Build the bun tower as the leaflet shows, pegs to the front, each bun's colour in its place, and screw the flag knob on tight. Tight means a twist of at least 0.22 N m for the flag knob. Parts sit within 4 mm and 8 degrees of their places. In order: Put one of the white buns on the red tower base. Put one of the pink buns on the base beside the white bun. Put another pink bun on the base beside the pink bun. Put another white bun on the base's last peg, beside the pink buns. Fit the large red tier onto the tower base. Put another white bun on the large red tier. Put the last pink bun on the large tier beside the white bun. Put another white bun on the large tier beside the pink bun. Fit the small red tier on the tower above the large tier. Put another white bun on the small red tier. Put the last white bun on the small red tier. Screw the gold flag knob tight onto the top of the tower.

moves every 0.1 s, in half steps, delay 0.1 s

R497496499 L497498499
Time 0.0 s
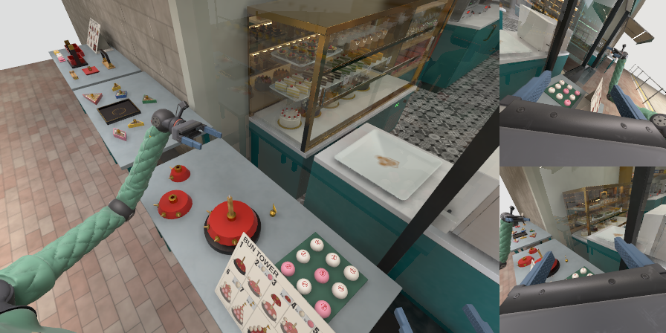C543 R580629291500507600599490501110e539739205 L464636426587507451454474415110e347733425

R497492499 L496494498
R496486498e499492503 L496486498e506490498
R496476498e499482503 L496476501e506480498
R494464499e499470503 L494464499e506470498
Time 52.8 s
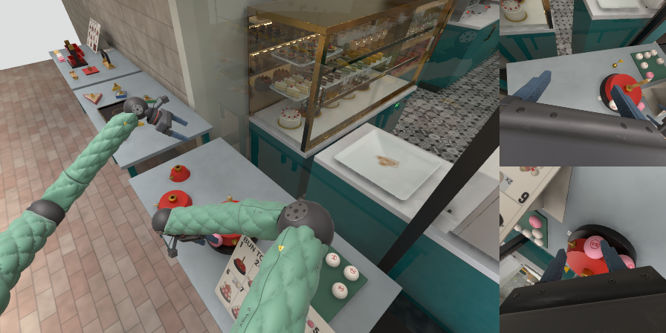C543 R458718375555583508418552525062e529615321 L429661475575564517523500403110e313683381

R525422465502528521500
R528424467503530522500
R535430470503530522500
R539432472501530523500
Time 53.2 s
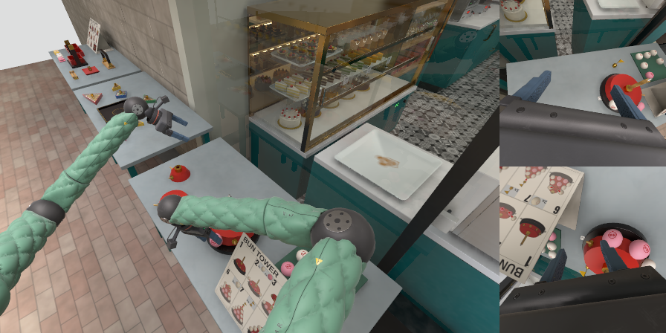C543 R464702368542591500419538544062e545610310 L429661475575564517523500403110e313683381

R546434475501530523500
R548440475503530522500
R555444478504530524500
R558448479504530524503
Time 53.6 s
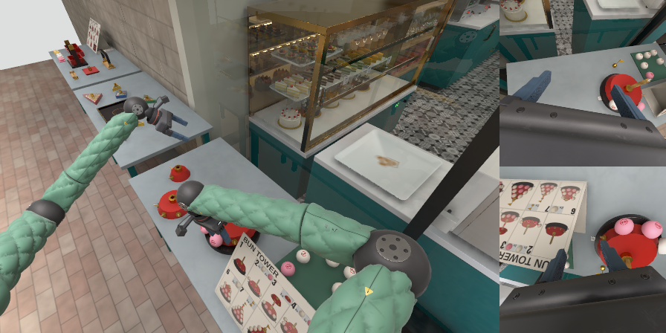C543 R474689363525597494425523562062e562608295 L429661475575564517523500403110e313683381

R562452481501530523500
R561458484501528523504
R564466484504528524500
R566472483504528524500e553520424
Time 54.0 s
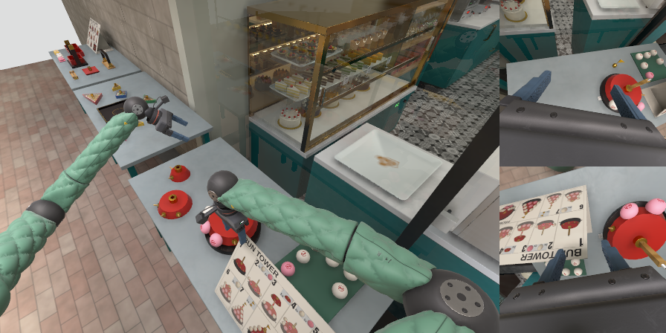C543 R488680360505600493438509578066e576610277 L429661475575564517523500403110e313683381

R568478484504528524500
R568486484503528522500
R568494484503528522500
R572498486504530524504
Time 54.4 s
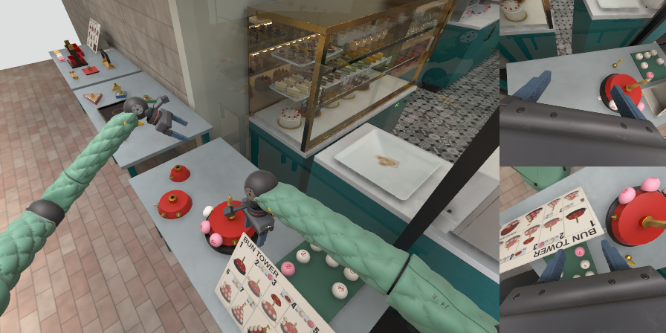C543 R503677357486599496456497590066e587615257 L429661475575564517523500403110e313683381

R570504487504530524500
R569510485504528524505e527536429
R568516484505528523500e525534426
R567520485505528523500
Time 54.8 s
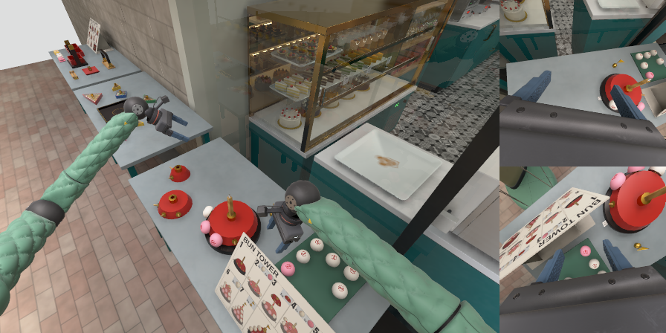C543 R518680354469595505478488597071e594622239 L429661475575564517523500403110e312683381

R568526484505528526500
R568528484505528526500
R566534483505528523500
R566538483505530523500
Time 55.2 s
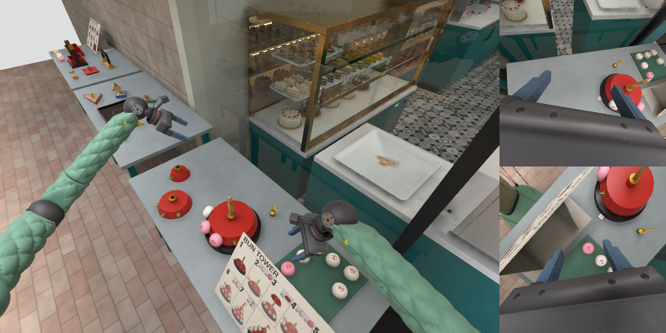C543 R533687351454587517502483598071e598631221 L429661475575564517523500403110e312683381

R563542482505528523500e504536445
R563546482505528523500e502534448
R558546483505528523500e500536452
R560552482504530524500
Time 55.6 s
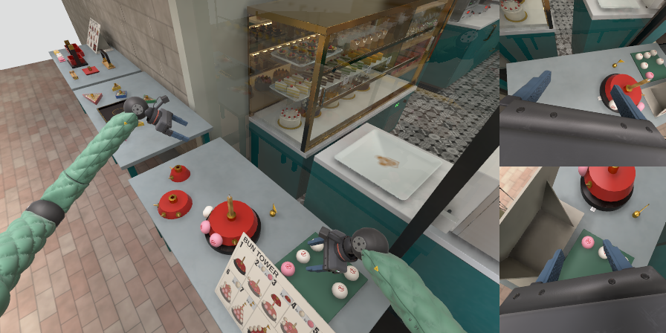C543 R547697348445578531527481595071e598638206 L429661475575564517523500403110e312683381

R560552482504528524500
R557552481505528523500
R556556482507528524500
R556556482507528524500
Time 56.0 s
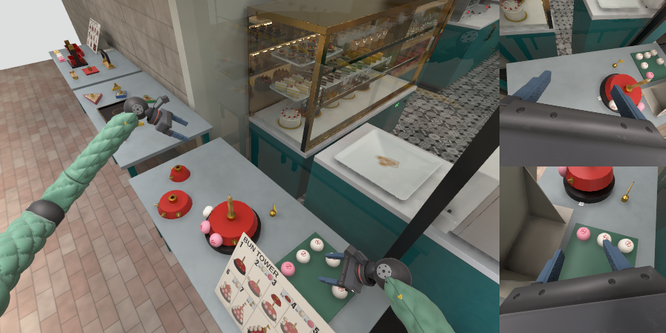C543 R560709344440565546549485586071e597646194 L429661475575564517523500403110e313683381

R556558482505528523500
R555558485504528521500
R552560487504528521500e491538487
R547560488504526521500e491540494
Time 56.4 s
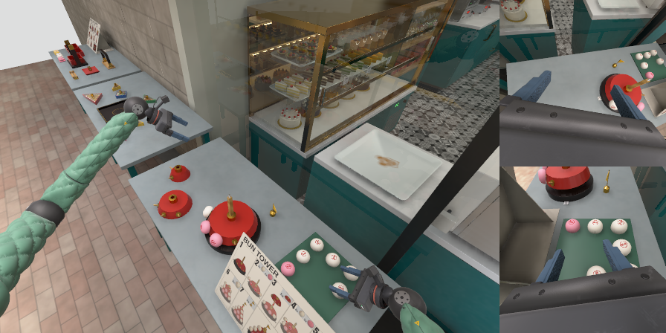C543 R572723341441553561568493573071e595654187 L429661475575564517523500403110e313683381

R538556492504520517500e491542501
R530550495503516512500e491542508
R522544497504512509500e492538513
R513534498502508506500
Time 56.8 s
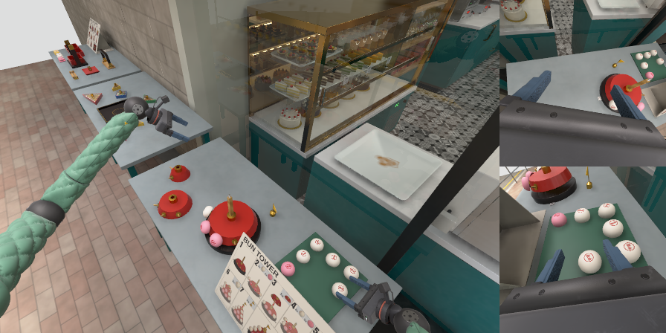C543 R580735340444545569577499564071e593661185 L429661475575564517523500403110e313683381

R504518499
R500500500500502500500
hold
R499496498
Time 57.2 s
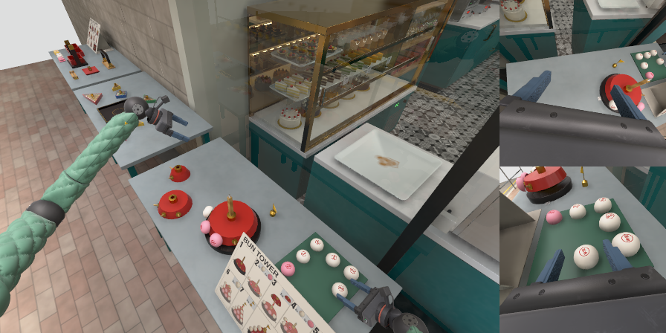C543 R581737340445545570579500562071e593662186 L429661475575564517523500403110e313683381

R499498498
R498504501
R495512503
R492518506503500501500
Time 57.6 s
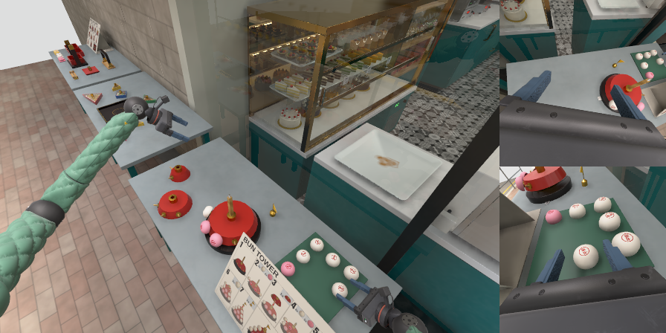C543 R580739340445545570578500562071e593663186 L429661475575564517523500403110e313683381

R491522508
R491526508
R493524507
R493520504
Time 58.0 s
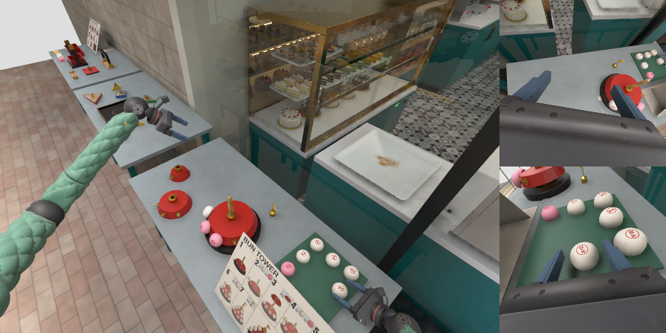C543 R579745342444544571578499562071e592667189 L429661475575564517523500403110e313683381

R493514504
R494506502
R497500499
hold
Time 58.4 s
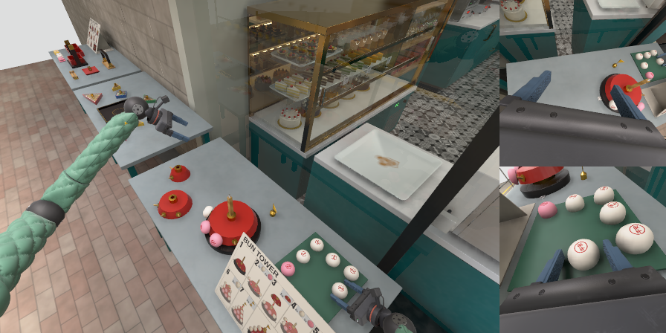C543 R578747343444544571579499562071e591669190 L429661475575564517523500403110e313683381

R499496498500500500460
R499496498500500500460
R499496498500500500460
R499496498500500500460
R499496498500500500490
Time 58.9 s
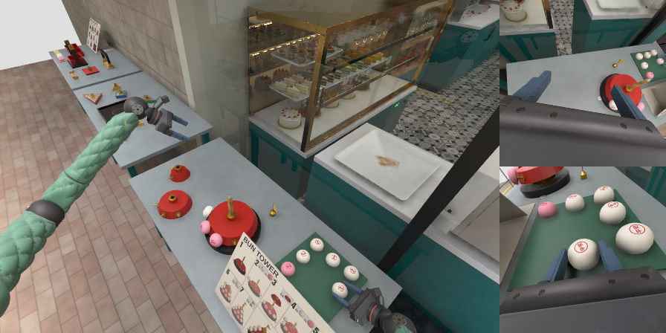C543 R578747343444544571579500562054e591669190 L429661475575564517523500403110e313683381

R499498498500500500490
R499498498500500500490
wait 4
R499482498
R497466499
R497458499
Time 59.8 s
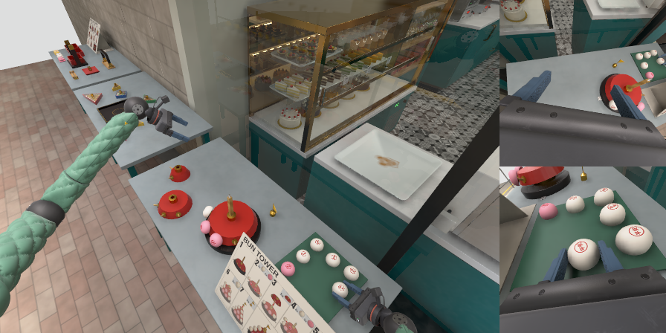C543 R578744343444544571579500562054e592667189 L429661475575564517523500403110e313683381

R496462501502498499500
R497476499
hold
hold
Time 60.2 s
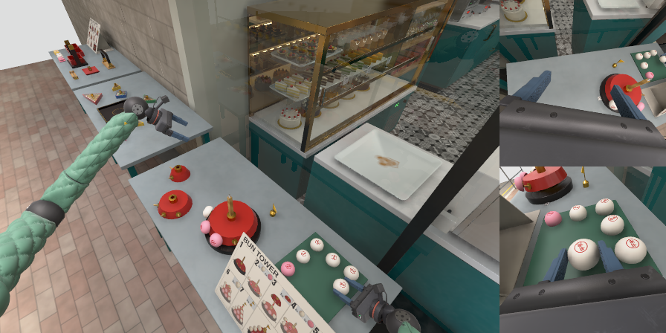C543 R578739343444544570578499563054e592665188 L429661475575564517523500403110e313683381

hold
R488480503499492496500
R477462508499484488500e508480531
R467452512501478483500e511474538
R463450513501472483500e510476544
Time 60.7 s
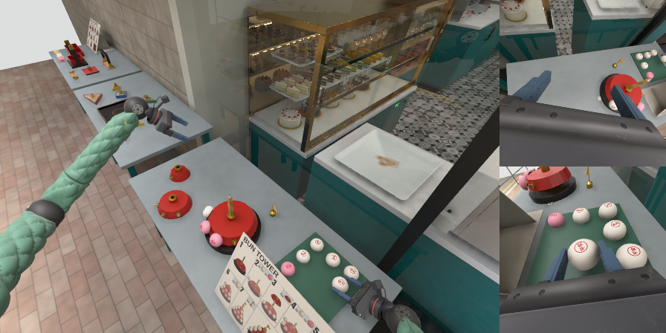C543 R575735345441547566573495568054e594661191 L429661475575564517523500403110e313683381

R459452515500468481500
R459456518500468478500
R457460519502468477500
R456460517502468477500
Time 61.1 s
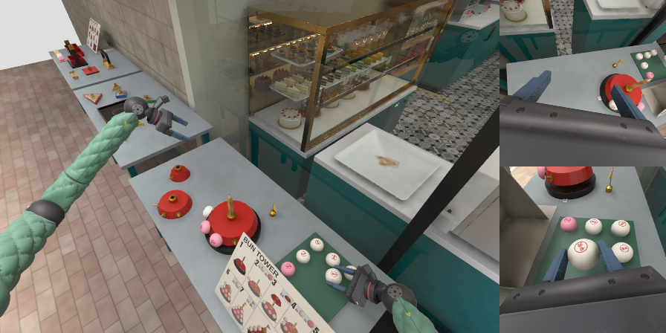C543 R566725349435556552553485583054e596656200 L429661475575564517523500403110e313683381

R458464516500468478500
R458466516500468478500
R456466517500466478500
R457468519500468478500
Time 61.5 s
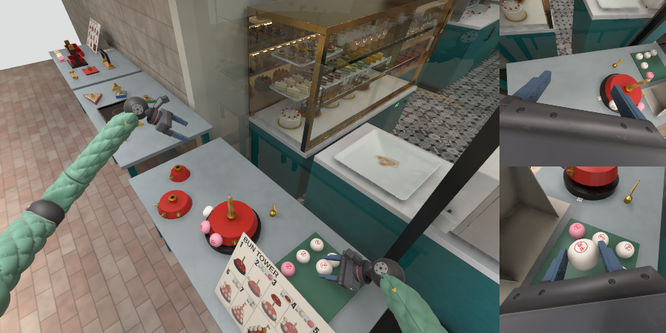C543 R557718353435567536528477593054e596651210 L429661475575564517523500403110e313683381

R456468520500468478500e497478572
R456472520500468478500
R456474520502468477500
R457476519502468477500
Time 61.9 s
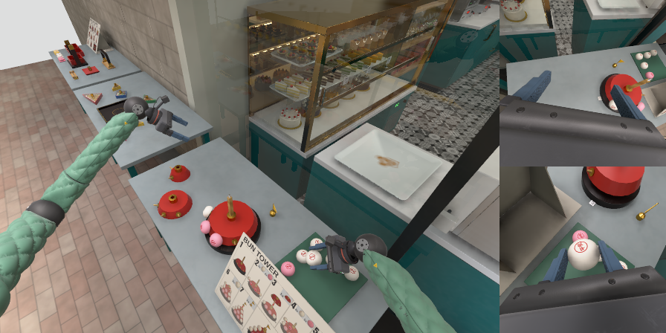C543 R547712358440577521501475597054e596646223 L429661475575564517523500403110e312683381

R456474520500468478500
R456478520500468478500
R456480520502468477500
R457482519503468479500e481476577
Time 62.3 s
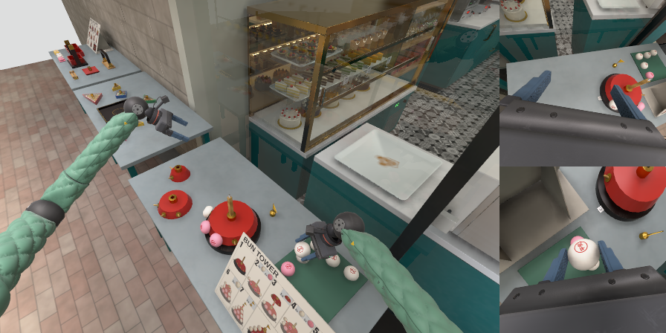C543 R538708362450586508473476593054e594641237 L429661475575564517523500403110e312683381

R456484520501468480500
R458486520500470478500
R458490520500468478500
R457492519502468477500
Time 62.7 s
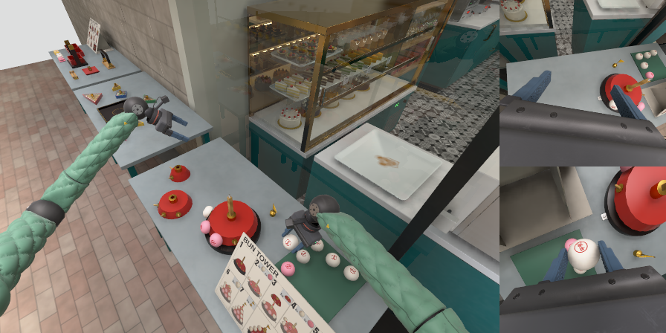C543 R528705368464593498448482583054e589635252 L429661475575564517523500403110e312683381

R458492520502470477500
R460492519500468478500
R457496519500468478500
R457498519503468479500
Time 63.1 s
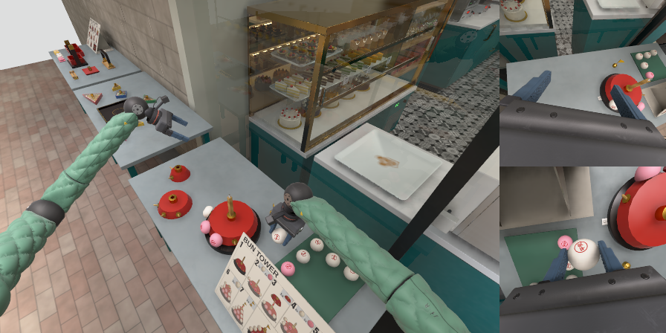C543 R519705373482598491427493568054e583631266 L429661475575564517523500403110e312683381

R459502518501468480500e458484574
R459502518500468478500
R459502518502468477500
R458508516502468477500
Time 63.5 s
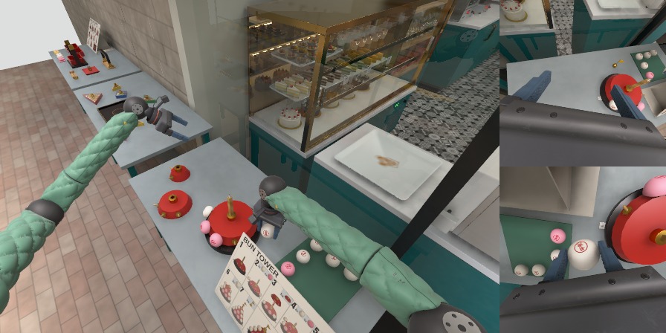C543 R509705377500599490412505548054e576626279 L429661475575564517523500403110e312682381

R459508515500468478500
R460510512500468478500
R460512512502468477500
R461514509503468479500
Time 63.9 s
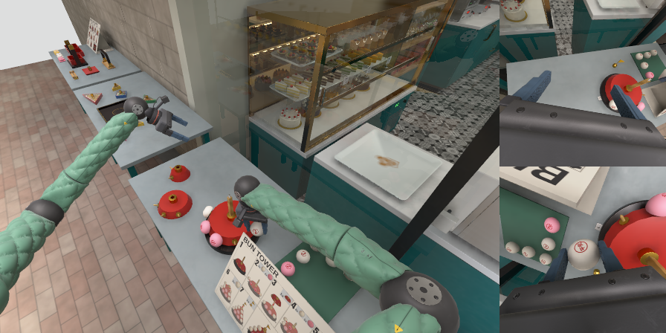C543 R500708381520598492405521525054e566622291 L429661475575564517523500403110e312682381

R464516504501470480500
R465518502500468478500
R467522498499468477500
R470522494500468478500
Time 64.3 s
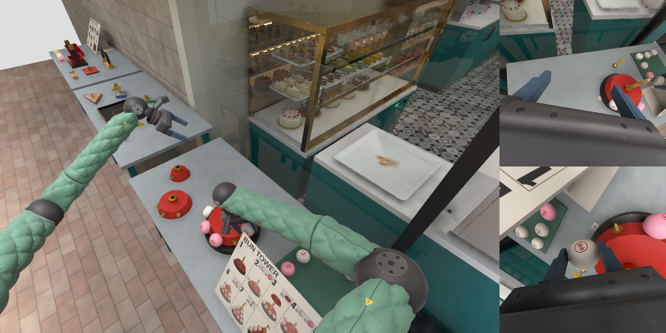C543 R492713383537593499407537502054e558620300 L429661475575564517523500403110e312682381

R473524489500468478500
R476528485500468478500
R478532481498468479500
R481534479498470479500
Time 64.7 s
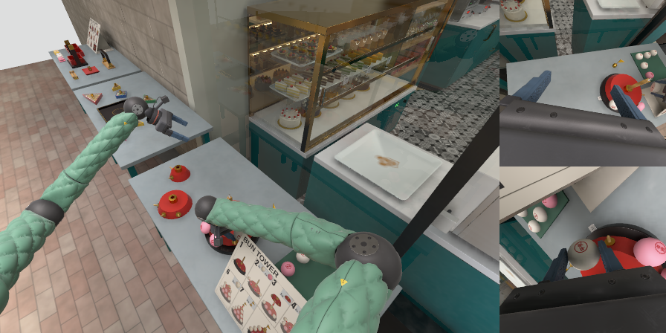C543 R487719381550586510417551480054e550619307 L429661475575564517523500403110e312682381

R485536477500472478500
R485536477500474481500
R490534481500480486500
R493530486499486491500
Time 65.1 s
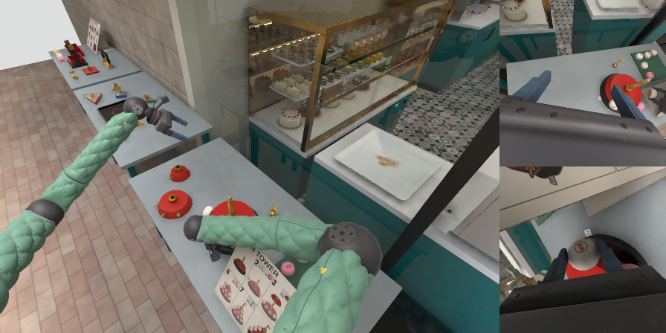C543 R483728377560578520431562463054e544620312 L429661475575564517523500403110e312682381

R499516491499492496500
hold
hold
hold
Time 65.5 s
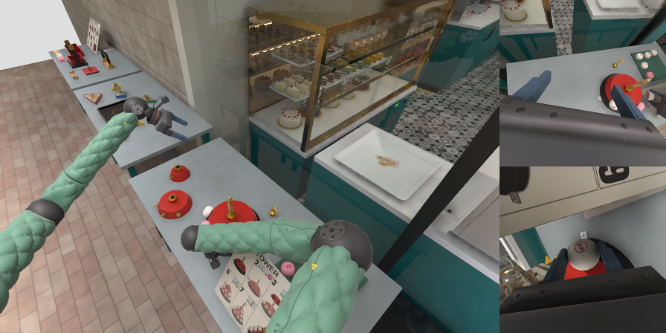C543 R483731376561576523435565460054e543620313 L429661475575564517523500403110e313682381

R499502506
R499508513
R497512517
R496512519
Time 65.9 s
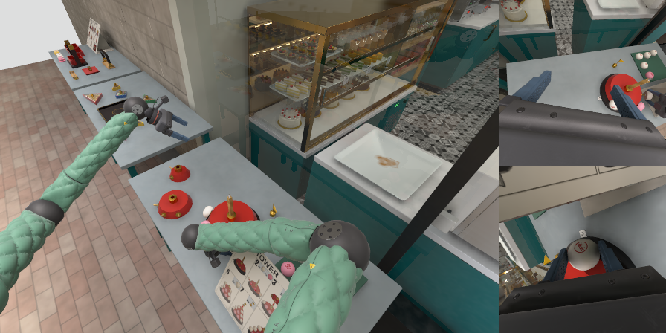C543 R482733378561576523435564460054e541622314 L429661475575564517523500403110e312682381

R496508519
R498504516500500500500
R498502508
hold
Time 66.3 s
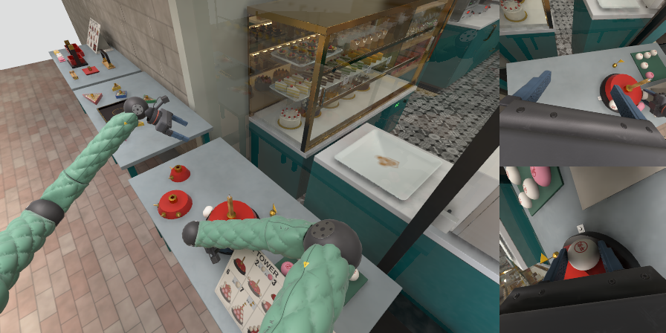C543 R482735382561576523435565460054e539623315 L429661475575564517523500403110e312682381

hold
hold
R500498500500500500510
R500498500500500500507
hold
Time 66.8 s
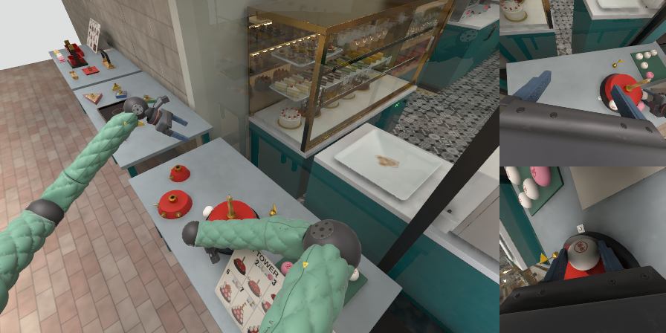C543 R482735382561576522435565460064e539624316 L429661475575564517523500403110e313682381

hold
hold
hold
hold
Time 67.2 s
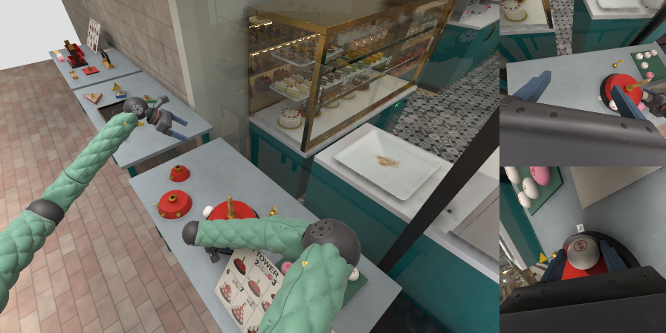C543 R482735382561576522435565460061e539624316 L429661475575564517523500403110e312682381

hold
hold
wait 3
R501496494
hold
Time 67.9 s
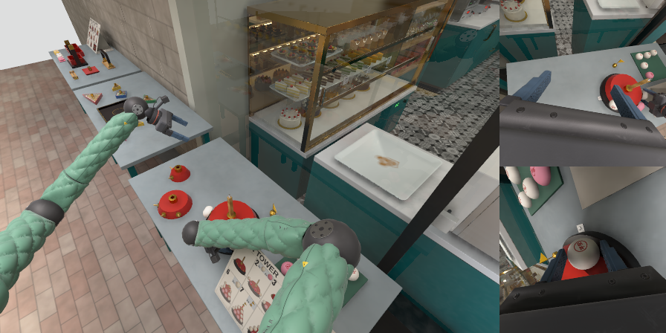C543 R482735382561576522435565460061e539624316 L429661475575564517523500403110e312682381

hold
hold
R499486488 L491516487501498502493
R497474478501502502500 L480538477501494502486
R495462474501506502500 L472550468500492500500
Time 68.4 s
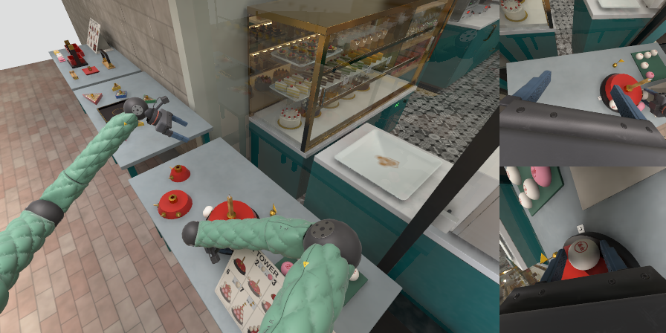C543 R482733381561576523435564460061e540622315 L428664474574565518524501403104e308684378

R499454477501510504500 L469560463498492501494
R503448483500514507500 L465570461498490501500
R511444491501520509500 L464578459500490500493e454534452
R513444498501526512500 L461578459500490500500e455532450
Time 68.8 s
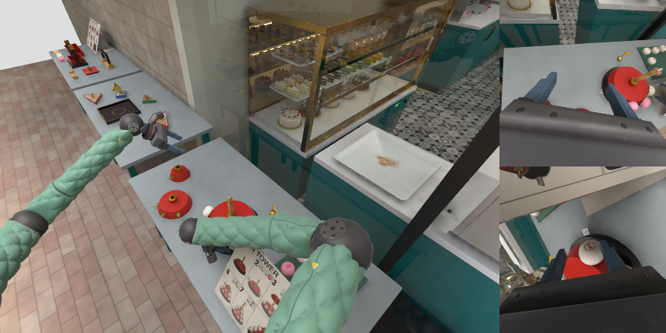C543 R481725377560578519430562465061e543618312 L421677467573565523530500405090e299687371

R517444503501532516500 L461582456498490501493e454526449
R519446507501534516500 L460580457499490503500e455520450
R522450507503534515500 L459580455499488503493
R523456506503534515500 L459580455499488503500
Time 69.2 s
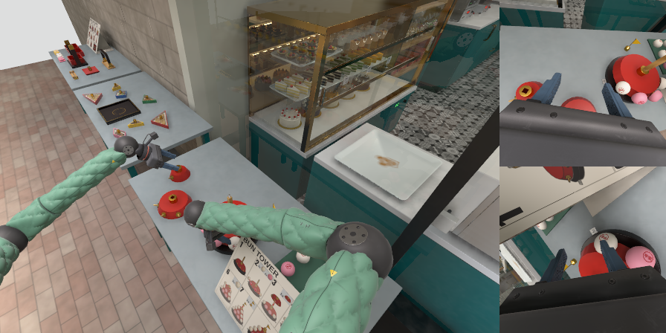C543 R485712378553584505417553485061e551615306 L411697457570566529538500408069e282692356

R525458505501534516500 L460580457500490500495
R526462502502534518500 L465582461500490500500
R526466500504534517500 L470578465499490503500
R528470496503534515500 L478568474499490503500
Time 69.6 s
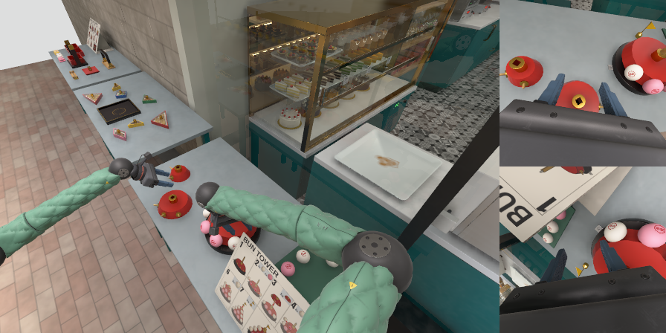C543 R490704379542590494410543509061e558615300 L403715449567566534546500411064e273694344

R530470495503534515503 L484562479498490501500e504534473
R530474495503534515500 L492550488498492501500
R532476493504534517500 L499536496500494500500
R532478491504534517500 L502518499
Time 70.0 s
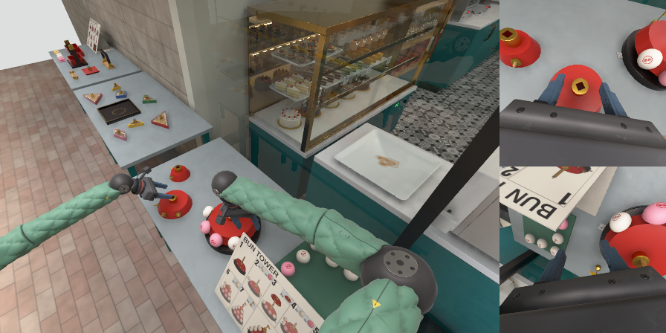C543 R497698379529595487411532533064e565617293 L400728446564567538551500414064e272699339

R532480491504534517500 L501504497501498502500
R531484489501532516500
R533488488501532516503
R531492489504534517500
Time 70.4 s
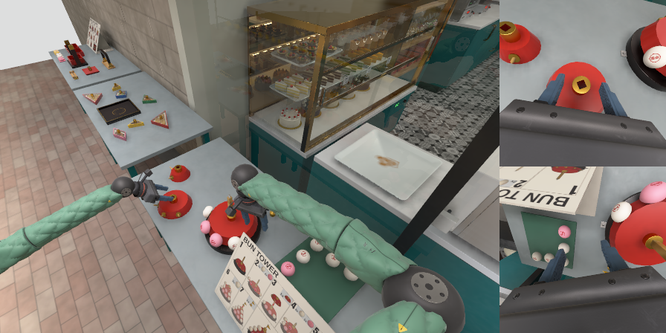C543 R504695377513598483419520555064e572620284 L400730446563567539553500415064e272700339

R534492490504534517504
R536494488503534515500
R535498491504534517500
R532502491504532517500
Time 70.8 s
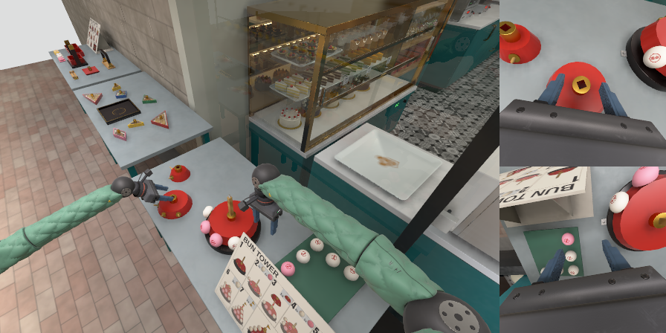C543 R511694375496599485435509575068e579624274 L400730446563567539552500415064e272700339

R532502491504532517503
R534506490504534517500
R532508491503534515500
R535510491503534515500
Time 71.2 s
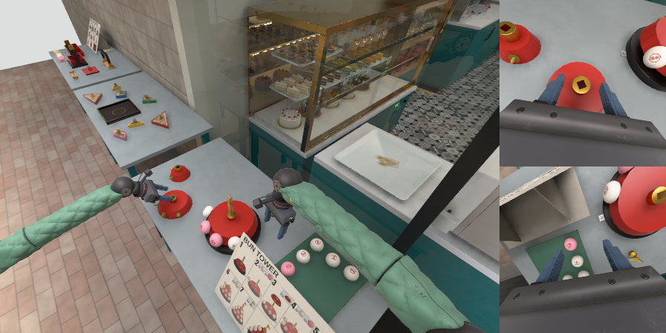C543 R518695374481598490456500590071e584629264 L400730446563567539552500415064e272700339

R533514492504532517500
R531514492505530516500
R529512493504528514500e512522468
R524512493502524511500e507516481
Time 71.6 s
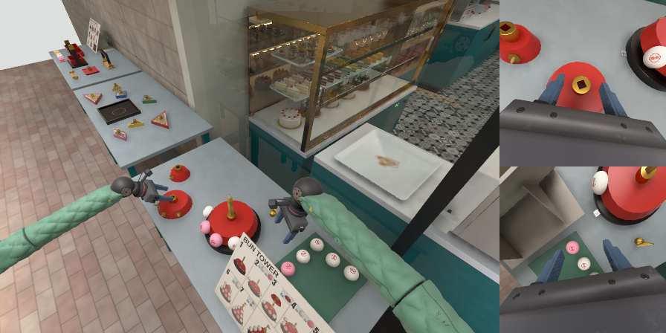C543 R525699373468595499479494598071e589634254 L400730446563567539552500415064e272700339

R518508495501518509500
R512506497502512506500
hold
hold
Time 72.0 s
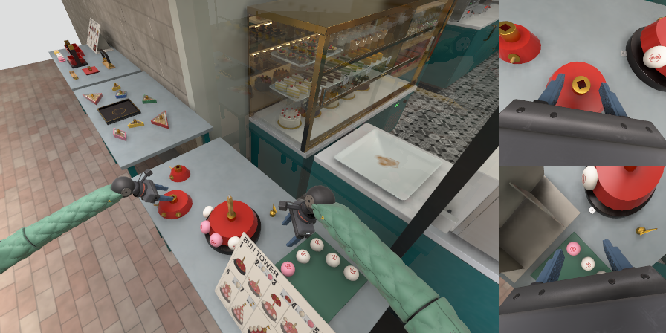C543 R529701372463593504491492599071e590636250 L400730446563567539552500415064e272700339

hold
L503508498
L506518498
L507526500
L510530501
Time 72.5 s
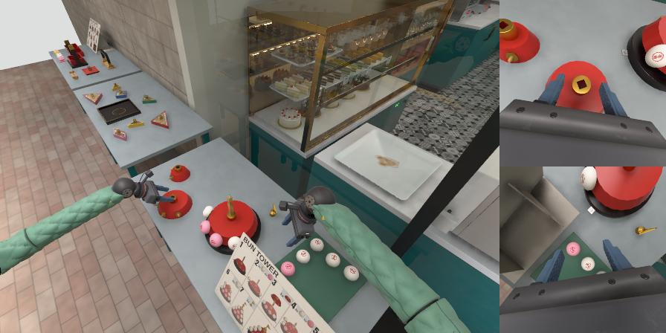C543 R529701372463593504491492599071e590636250 L401733446563567539553500415064e274702338

L509526499
L506520501499500498500
L502510499
hold
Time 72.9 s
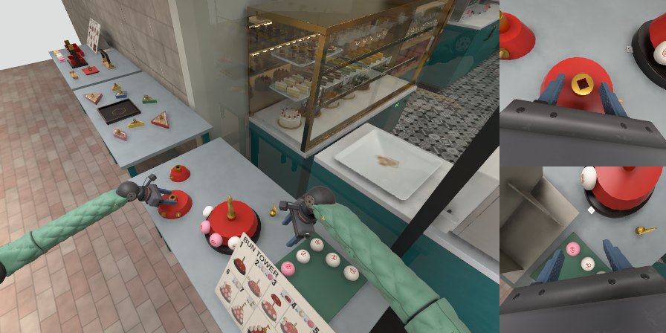C543 R529701372463593504491492599071e590636250 L402739447563567538552499415064e276705338

hold
L501496497501500502460
L501496497501500502460
L501496497500500500460
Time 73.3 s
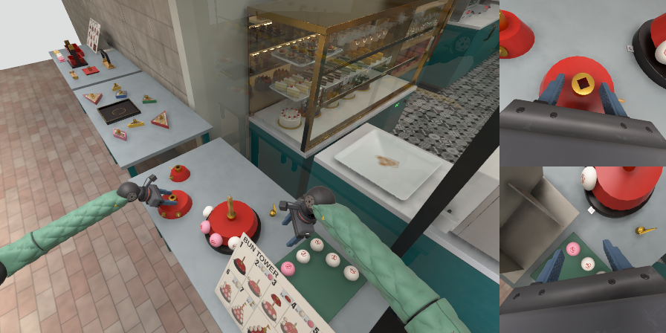C543 R529701372463593504491492599071e590636250 L402739447563567539552500415060e276705338

L501498497500500500460
L501498497500500500490
L501498497500500500490
L501498497500500500490
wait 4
L505480497
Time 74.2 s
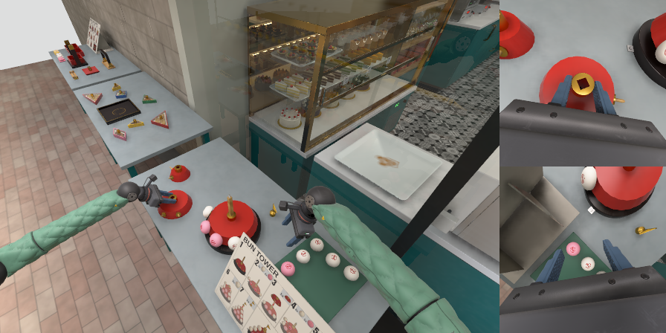C543 R529701372463593504491492599071e590636250 L402739447563567539552500415039e276705338

L512462492500502500500
L521444488502504499500
L529432483502506499500
L542424477500508500500
